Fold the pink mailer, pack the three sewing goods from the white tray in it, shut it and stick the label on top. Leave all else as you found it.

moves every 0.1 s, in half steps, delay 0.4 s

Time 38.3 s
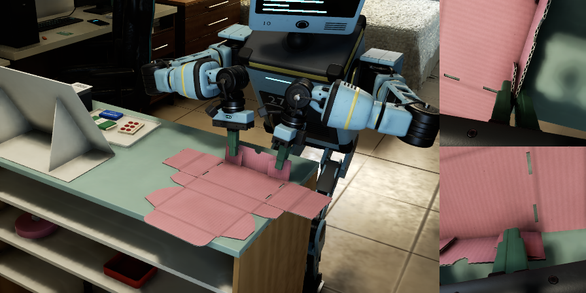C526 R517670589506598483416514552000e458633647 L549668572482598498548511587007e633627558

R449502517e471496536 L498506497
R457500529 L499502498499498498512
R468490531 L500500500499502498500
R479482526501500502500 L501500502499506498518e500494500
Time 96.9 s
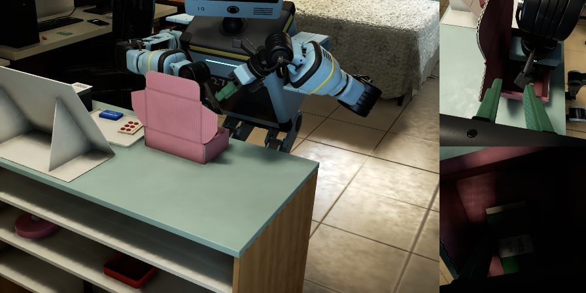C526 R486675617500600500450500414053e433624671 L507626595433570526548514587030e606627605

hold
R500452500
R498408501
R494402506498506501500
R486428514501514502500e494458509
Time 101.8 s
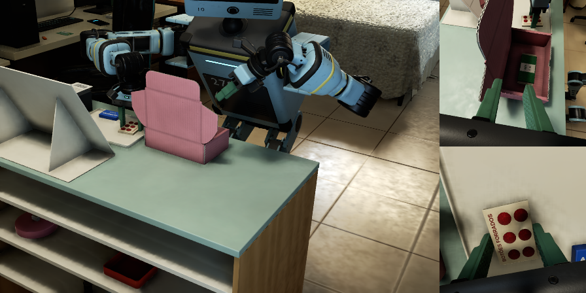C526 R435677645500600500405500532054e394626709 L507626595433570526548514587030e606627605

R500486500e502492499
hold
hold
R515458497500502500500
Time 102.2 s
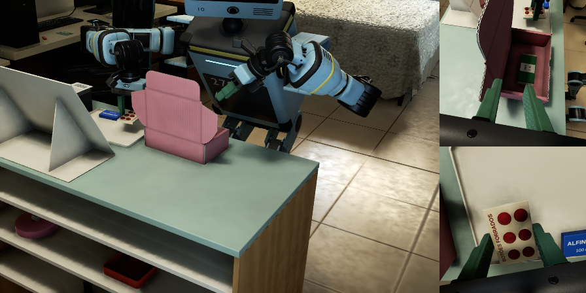C526 R435668645500600500405500532054e395621709 L507626595433570526548514587030e606627605

R534424494500504500500
R560440482498506501500
R578476470500508500500e540474445
R585496455500510500500
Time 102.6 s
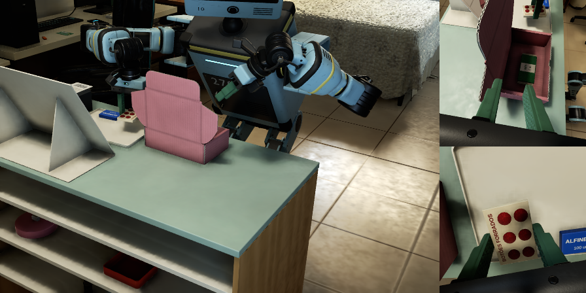C526 R435666645500600501405500532054e395620709 L507626595433570526548514587030e606627605

R587500447500512500500
R586502445500512500500
R585500444498510501500
R587500442498510501500e576490437
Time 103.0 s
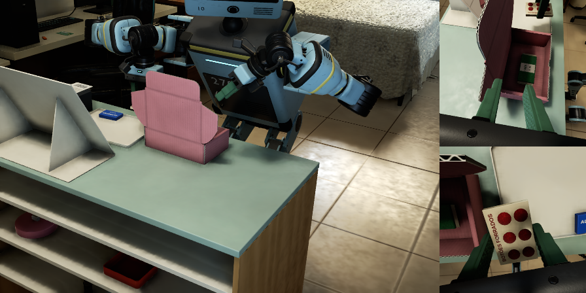C526 R449655640500600500407500537054e401613700 L507626595433570526548514587030e606627605

R585504444499510498500e579490442
R573524451499510498500
R555550463497508499500
R529570478
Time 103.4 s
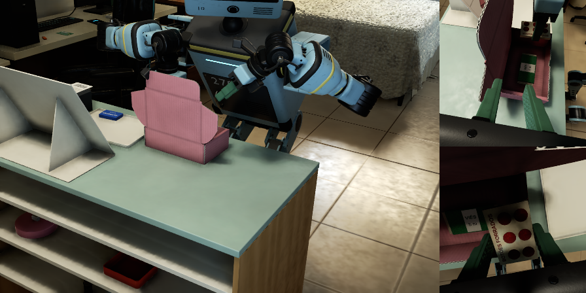C526 R468655628499600501410499544054e415612685 L507626595433570526548514587030e606627605

R509580492
R500564500
R498542501500500500511
R500518500
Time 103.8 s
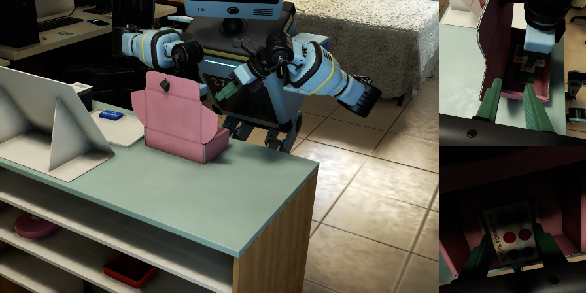C526 R481660619500600500413500550054e430613674 L507626595433570526548514587030e606627605

R500506500
hold
hold
hold
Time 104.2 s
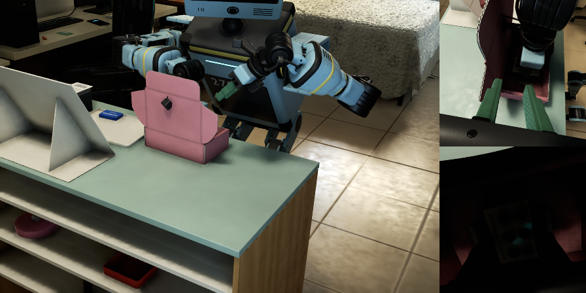C526 R482674618500600500414500550058e430620673 L507626595433570526548514587030e606627605

R500454500e504470502
R498414504e503446508
R484414516500498500500
R463442532500498500505
R439470550500496500500
R425492564
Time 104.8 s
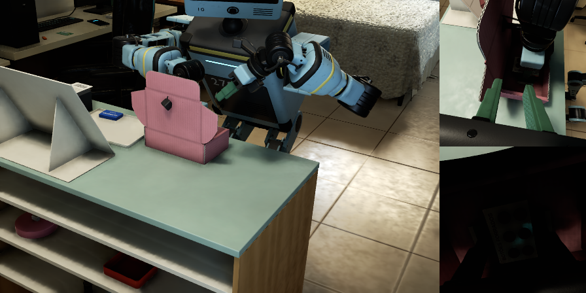C526 R482671618500600500414500550065e430619673 L507626595433570526548514587030e606627605

R419500570502496499500
R419502570503494501506e427502570
R419502570
R419502570500496500500
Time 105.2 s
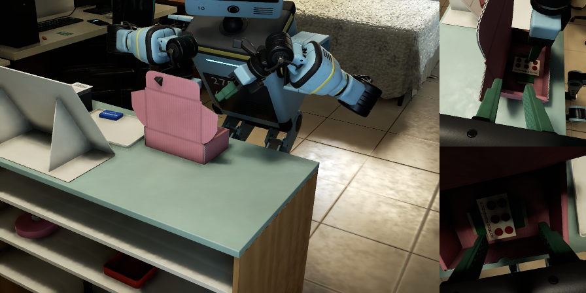C526 R475657624500600499413500549070e423612679 L507626595433570526548514587030e606627605

R418502571502496499500
R419502570502494499506
R418500569e452510590
R418502569501496502500e459508597
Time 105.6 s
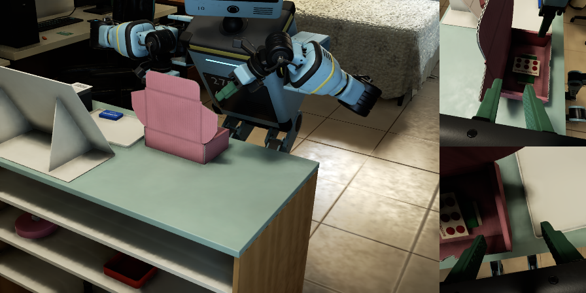C526 R458657640500600500411500546076e406613694 L507626595433570526548514587030e606627605

R421510569501494502500e466510597
R423518568502494499506
R423528565502496499500
R430532561
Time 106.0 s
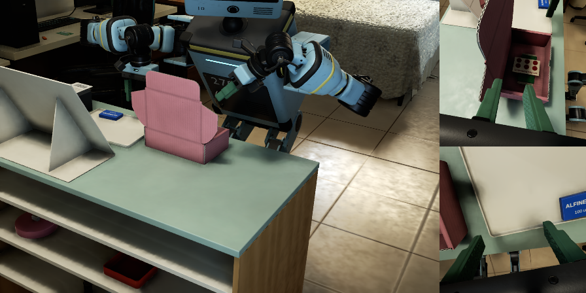C526 R440658655500600499410500543082e393616714 L507626595433570526548514587030e606627605

R456522539501498502500
hold
hold
hold
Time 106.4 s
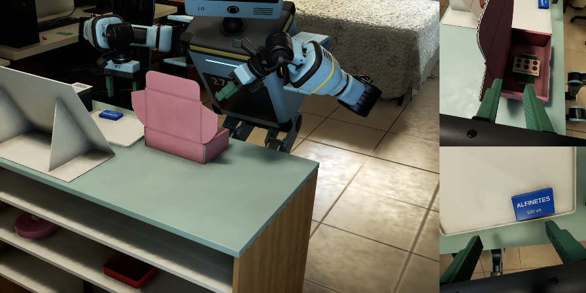C526 R423661670500600500408500539088e387620736 L507626595433570526548514587030e606627605

R487532477500500500496
R477560458
R483564463
R491550479
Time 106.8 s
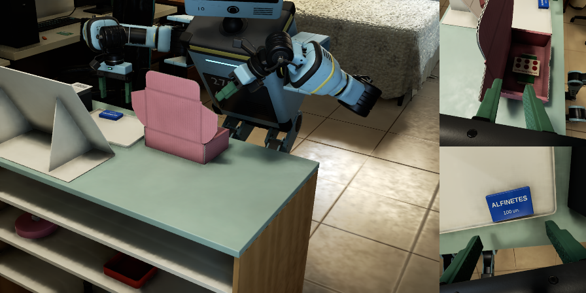C526 R418664675500600500408500538088e386622743 L507626595433570526548514587030e606627605

R497526492
R499508498
R500500500
R500500500500500500474e499492503
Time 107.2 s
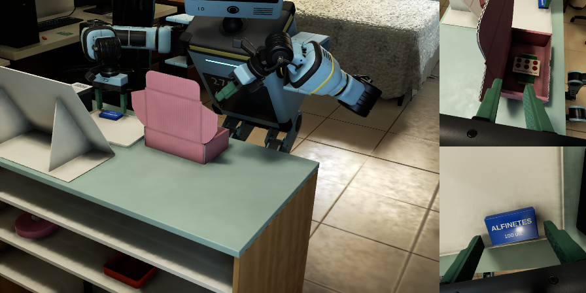C526 R414674669500600501408500538084e386626739 L507626595433570526548514587030e606627605

hold
hold
hold
hold
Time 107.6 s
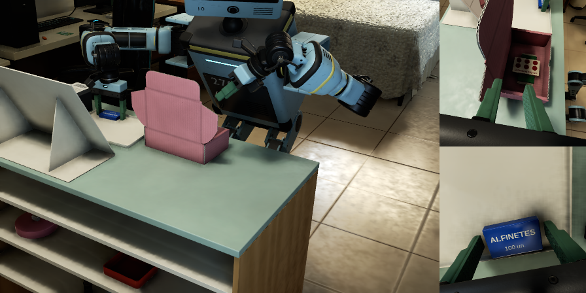C526 R414677668500600500408500538084e386627738 L507626595433570526548514587030e606627605

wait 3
R500498500
R500488500
R500474500
R500452500
R501438502
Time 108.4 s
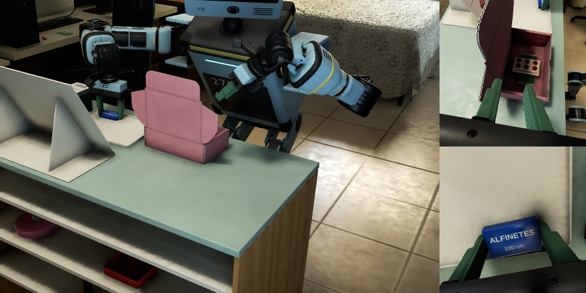C526 R414677668500600500408500538069e386626739 L507626595433570526548514587030e606627605

R501456502
hold
hold
hold
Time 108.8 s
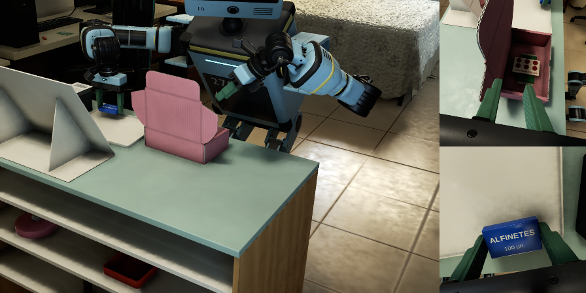C526 R414670668500600500408500538069e386625738 L507626595433570526548514587030e606627605

hold
R531480477500502500500
R561460455500504500500
R576452445500504500500e520464417
R576458447500504500500
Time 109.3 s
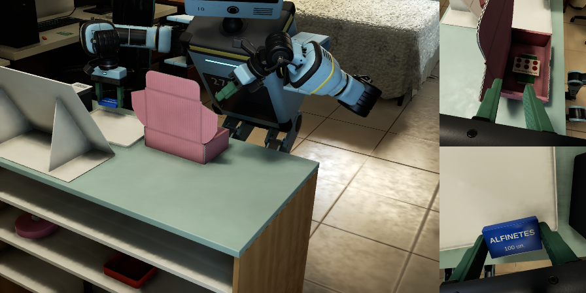C526 R414666668500600500408500538069e386623738 L507626595433570526548514587030e606627605

R576470447500504500500
R578482444500504500500
R583492440500504500500
R583498440498504501500e546484421
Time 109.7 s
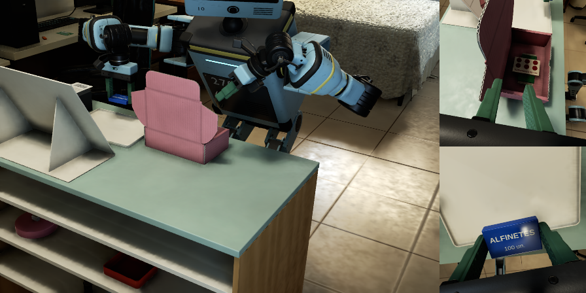C526 R424659660500600500408500540069e389618726 L507626595433570526548514587030e606627605

R581502441497504499500e549484426
R581500441499504498500
R583500440500504500500
R583500440500504500500
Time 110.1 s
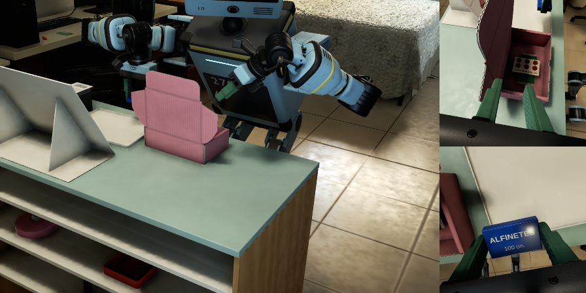C526 R444655646500600501410499544069e397614707 L507626595433570526548514587030e606627605

R583500440497504499500
R581502441497506499500e574494441
R576516445e572496450
R566534451498504501500
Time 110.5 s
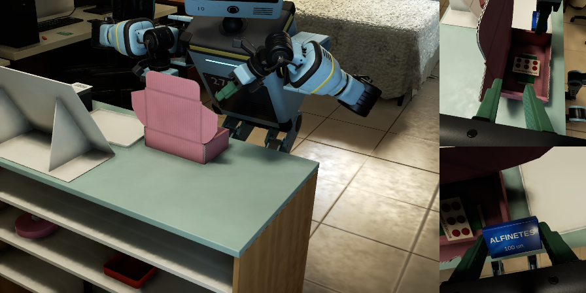C526 R461655633500600501411499546069e409612691 L507626595433570526548514587030e606627605

R542558470
R517572486
R502562496
R500538500499500498511
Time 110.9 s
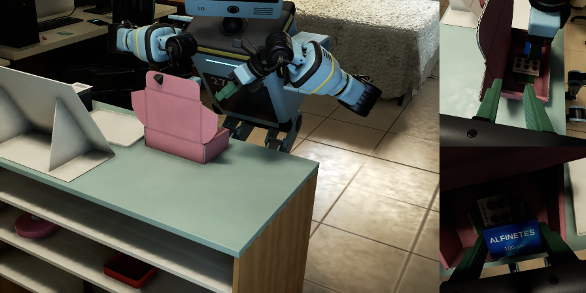C526 R478657621500600501413500549069e426611677 L507626595433570526548514587030e606627605

R498516501
hold
R500502500
hold
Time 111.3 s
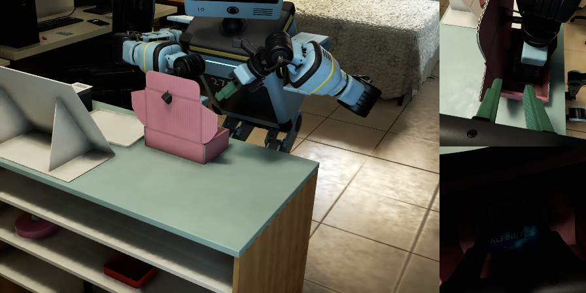C526 R482670618500600500414500550069e431618673 L507626595433570526548514587030e606627605

R500500500
hold
hold
R500454500
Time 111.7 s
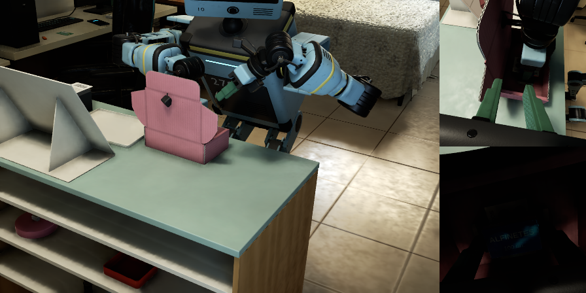C526 R482672618500600500414500550080e430619673 L507626595433570526548514587030e606627605

R498414501500496500496e506450506
R494420506497486502500
R489452509494476502495
R483474511491470501500
R481482511490466499494
R482486512490464499500
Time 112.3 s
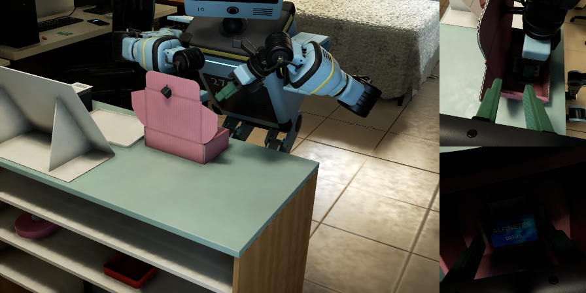C526 R482662618500600500413500549076e430614674 L507626595433570526548514587030e606627605

R483486514488462501495
R483484514488464501500
R482486512489464502495
R482486512489464502500e472496523
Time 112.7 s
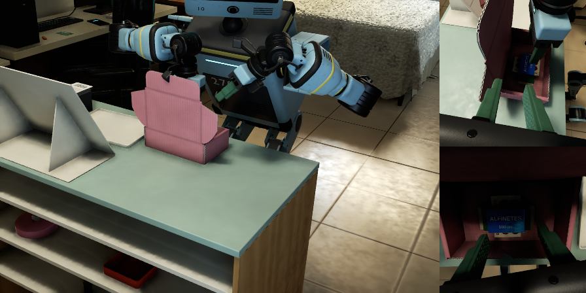C526 R479655620500600494406502533066e426610677 L507626595433570526548514587030e606627605

R483484514488464501495e468494528
R483484514490464499500
R484486513490464499495
R484486513490464499500
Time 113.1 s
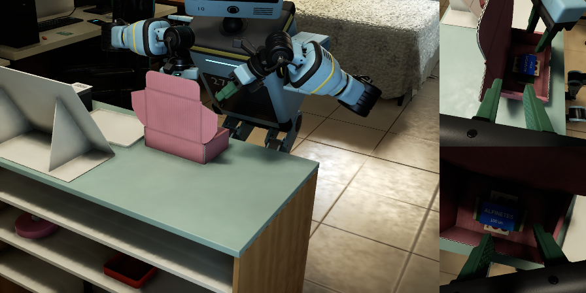C526 R475651623502599485400503502055e419611682 L507626595433570526548514587030e606627605

R483484514488464501494
R483484514488464501500
R484486513489464502495
R484486513489464502500
